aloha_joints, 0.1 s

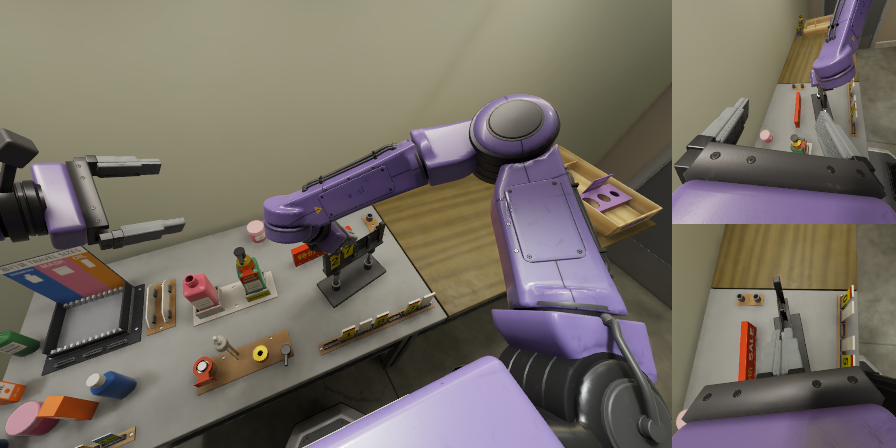R joints 115 26 58 112 43 126 110, 456 -196 1063, 15 -64 -76, -97 -23 1, 4. L joints 127 70 70 120 126 44 -73, 485 106 1280, 33 -84 -44, -90 -14 -41, 94. Torso joints 843. Base. Camera 122 -29 1555, 60 -24 -76, -37 -93 0
[2.211, 1.226, 1.213, 2.092, 2.207, 0.766, -1.266, 1.00, 2.008, 0.457, 1.019, 1.949, 0.747, 2.205, 1.918, 0.04, 0.843, 0.000, 0.000, 0.000]

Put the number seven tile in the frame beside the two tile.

[2.211, 1.227, 1.213, 2.092, 2.207, 0.766, -1.266, 1.00, 1.990, 0.455, 1.016, 1.946, 0.738, 2.195, 1.932, 0.00, 0.843, 0.000, 0.000, 0.000]
